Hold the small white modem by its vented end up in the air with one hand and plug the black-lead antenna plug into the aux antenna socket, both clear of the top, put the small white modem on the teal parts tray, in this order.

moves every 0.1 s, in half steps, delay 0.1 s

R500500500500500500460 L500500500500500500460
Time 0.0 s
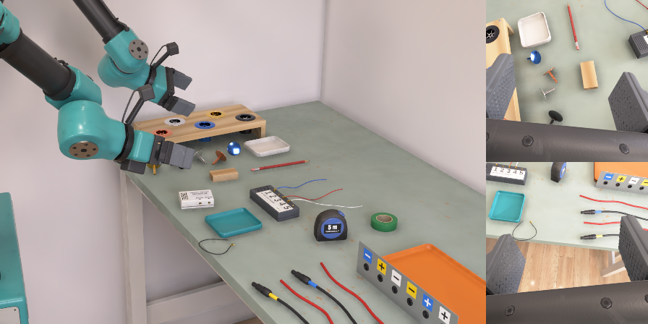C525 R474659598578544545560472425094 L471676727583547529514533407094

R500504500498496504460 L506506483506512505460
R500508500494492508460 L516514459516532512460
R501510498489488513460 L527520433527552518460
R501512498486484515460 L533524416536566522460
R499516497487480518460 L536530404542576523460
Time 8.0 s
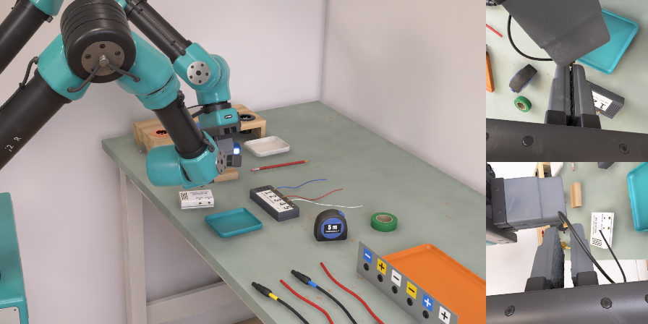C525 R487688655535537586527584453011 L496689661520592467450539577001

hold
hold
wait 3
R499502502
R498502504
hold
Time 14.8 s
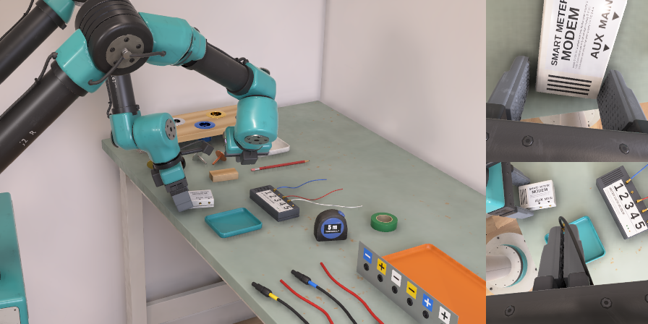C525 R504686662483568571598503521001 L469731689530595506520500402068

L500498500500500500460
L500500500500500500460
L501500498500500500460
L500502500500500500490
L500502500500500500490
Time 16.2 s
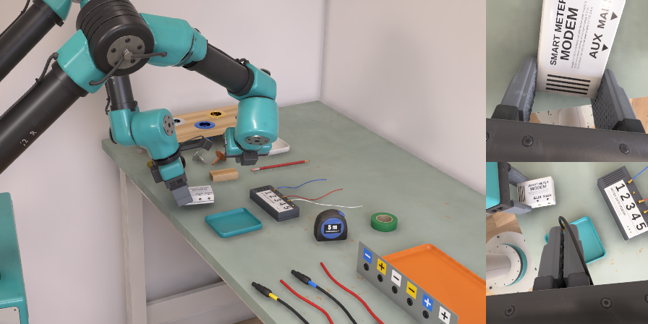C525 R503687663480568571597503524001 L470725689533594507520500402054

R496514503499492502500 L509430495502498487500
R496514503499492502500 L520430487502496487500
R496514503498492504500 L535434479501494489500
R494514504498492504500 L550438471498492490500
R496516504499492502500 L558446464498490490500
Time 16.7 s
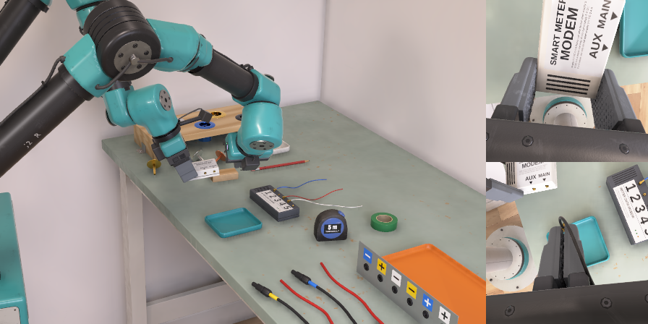C525 R502690663474568568595506530001 L474709687541591509523499403054

R496514503499492502500 L562450461495488491500
R499510502499494502500 L552460468496490494500
R496508503499496502500 L537470476496492494500
L520484487
L506496496
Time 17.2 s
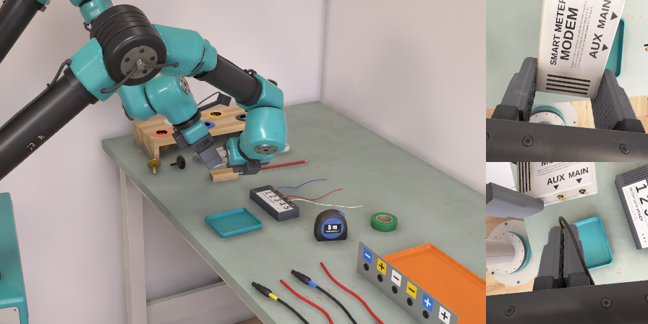C525 R501694664469568566593508536001 L489696678547588510532494405054

hold
hold
R499500511504498502500
R498502521505498503500
R499502520504500502500
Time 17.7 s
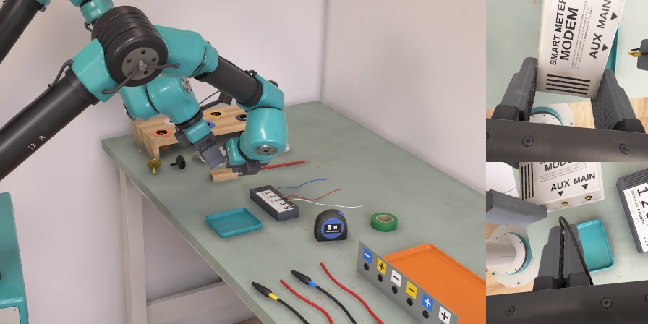C525 R501694667467567567593508537001 L489696678547588510532494405054

R498500513
hold
hold
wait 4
R499502502
R497502501
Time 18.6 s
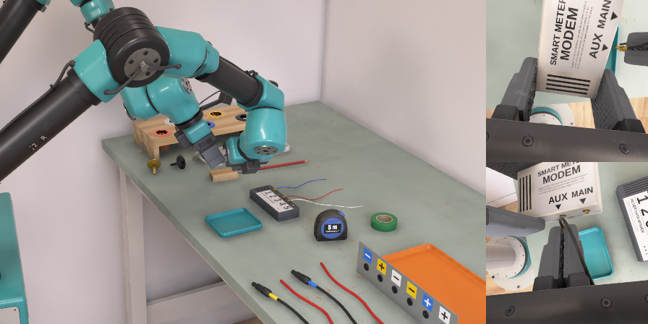C525 R501694668467566568593508537001 L489696678547588510532494405054

R496502503
R497500505
R498502508
R497502510
R496504512
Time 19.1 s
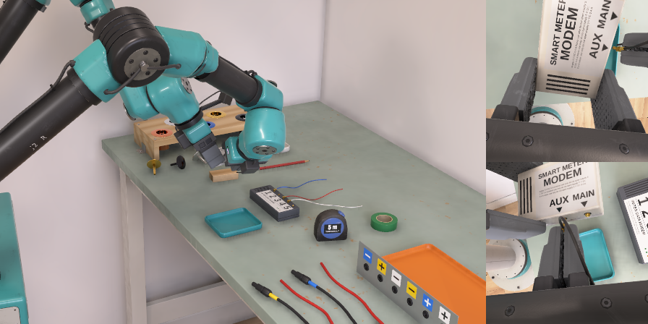C525 R500694669467566568593508537001 L489697678547588511532494406054

R495504511
R496504509
hold
hold
R496504509
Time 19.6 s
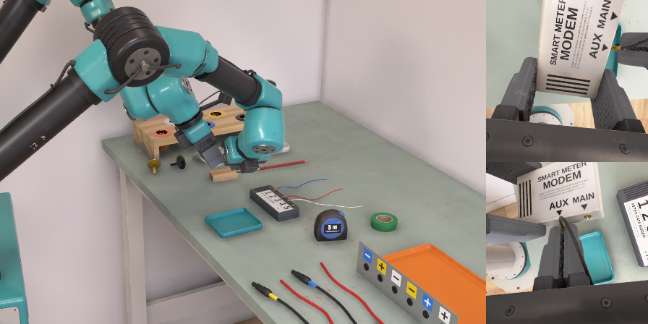C525 R500694670468566568593508537001 L489697679546588511533495406054

R496504513
R495504515
R494506513
R494506513
hold
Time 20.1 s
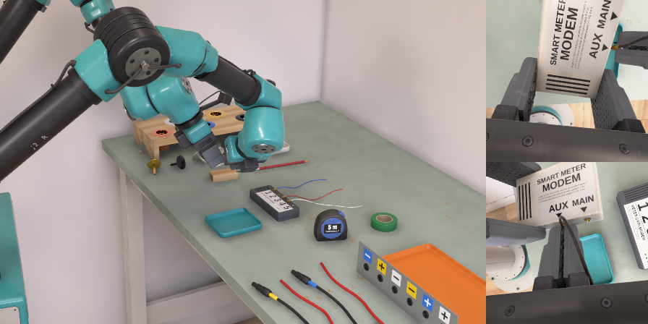C525 R500695672468566568593508537001 L489697679546588512534495406054

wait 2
R496502504
R497502501
R498502499
R499502497
hold
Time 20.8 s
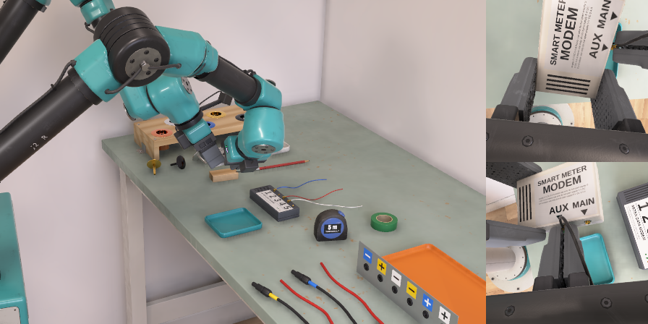C525 R500694671468566568593508537001 L489697678546588511533494406054

hold
hold
R501500498
R501500494
R503500495
hold
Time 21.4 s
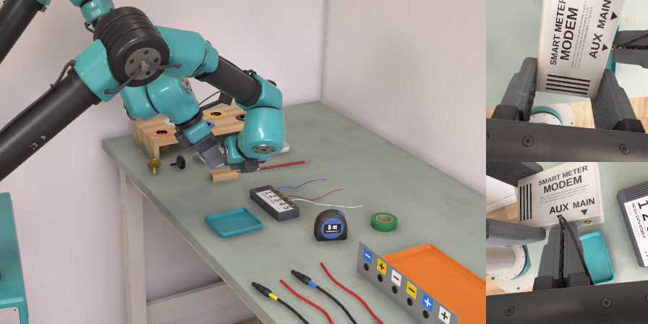C525 R500694670467566568593508537001 L489697678547588510531494405054

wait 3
R500500500
R500500500500500500510
R500502500500500500509
R500502500
hold
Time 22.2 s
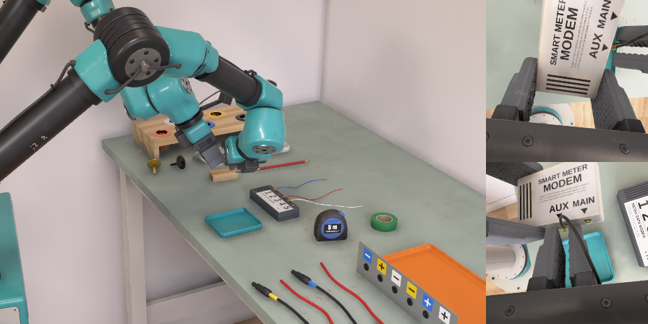C525 R500694670467566568593508537010 L489696678547588510532494405054

hold
hold
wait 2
R505496489
R511492478500504500500
R514490467500506500500
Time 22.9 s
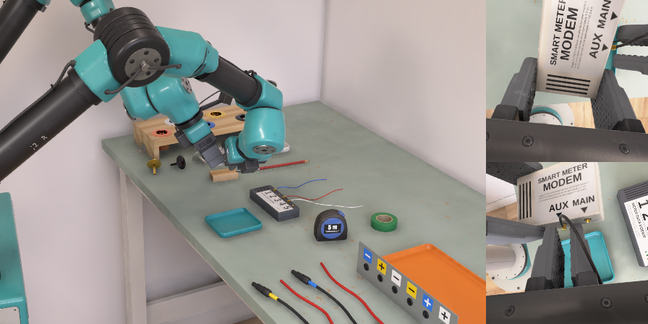C525 R501694669468566568593508537010 L489696678547588510532494405054

R514490462502506501500
R515490452502508501500
R511492441499510502500 L502500496
R502494428498510504500 L506510483500496504500
R496496418497510505500 L511522463501492507500
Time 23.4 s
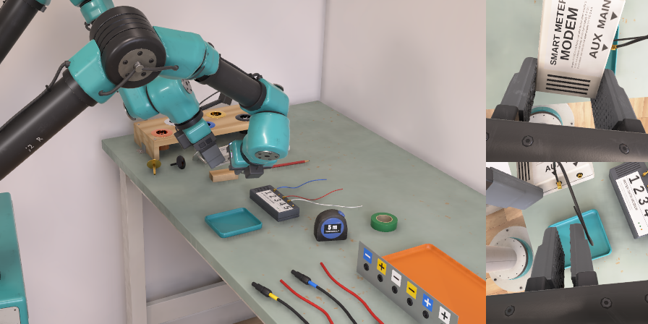C525 R504691656472566570595509529010 L489697677547588510532494406054

R492498413496512507500 L517530448499490511500
R490500412496512507500 L520536441500488513500
R492500427497510505500 L519544444500488513500
R493500447498506504500 L514550453500488513500
R495500473 L508556470500488513500
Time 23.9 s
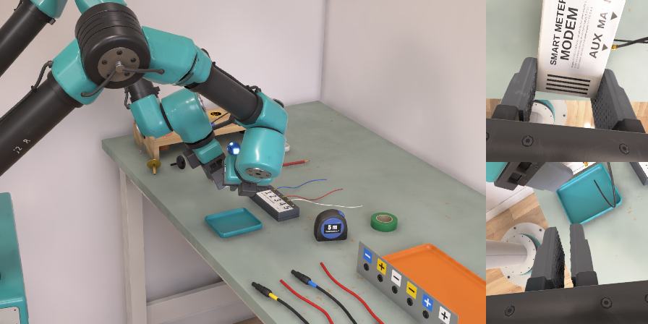C525 R502691634476566572597515519010 L494707664535593514542498409054

R500500491499502502500 L503556486501492512500
L501546498500494509500
R500500500500500500500 L500534500499496506500
L500516500
hold
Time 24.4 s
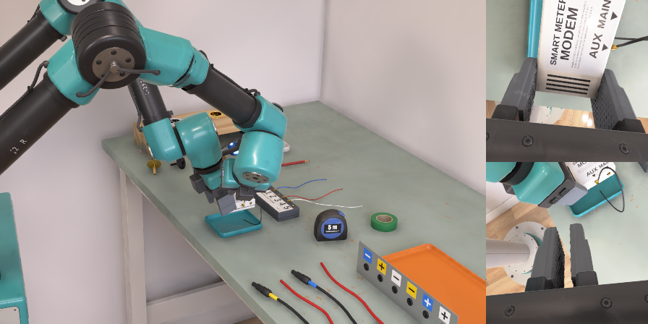C525 R502691632476566572597516518010 L495719661526595516548502412054

hold
L500500500
L500502500
L500512500
L502522501
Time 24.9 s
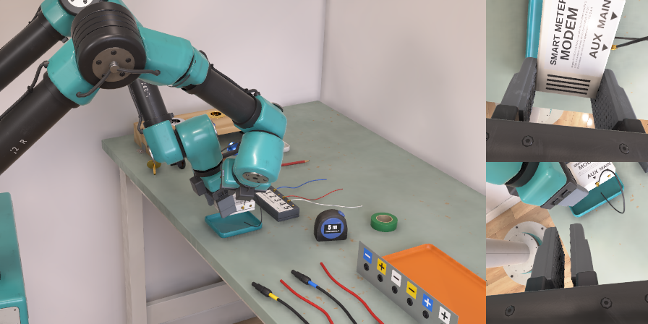C525 R502691632476566572597516518010 L494719661526595516548502412054

L504528502
L503528504
L501528503498502499500
L500524500
L501520498
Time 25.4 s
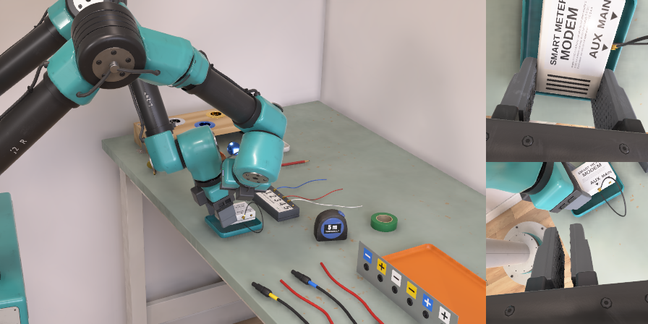C525 R502691632476566572597516518010 L495727662526595515547501412054

L500516500
hold
hold
hold
L500504500501498503510
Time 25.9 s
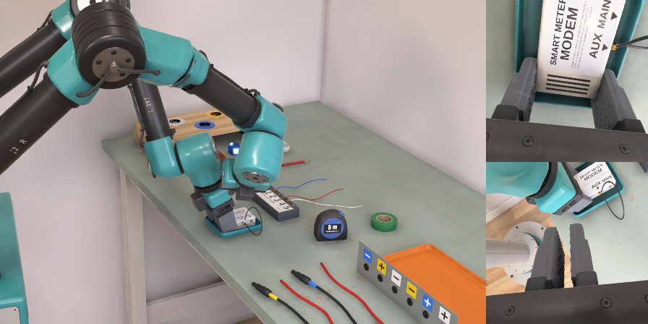C525 R502691632476566572597516518010 L495729661527595515547501412054

L500504500501498503508
L500502500
hold
L500498500
L500484500
